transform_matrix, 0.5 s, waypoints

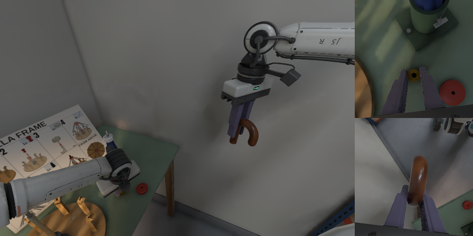R 390 -372 305, 0 0 -100, 0 100 0, 22. L 557 0 18, 31 9 -95, 27 -96 0, 24. Base. Camera 149 -41 601, 74 -39 -56, -46 -89 0
right matrix: -1.000 0.000 0.000 0.390 0.000 1.000 -0.004 -0.372 0.000 -0.004 -1.000 0.305; gripper: 0.022
left matrix: 0.911 0.266 0.314 0.557 0.251 -0.964 0.088 0.000 0.326 -0.002 -0.945 0.018; gripper: 0.024
base: 0.000 0.000 0.000

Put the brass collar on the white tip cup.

right gripper: 0.000
left matrix: 0.933 -0.141 0.332 0.600 -0.131 -0.990 -0.051 -0.002 0.336 0.003 -0.942 0.211; gripper: 0.020
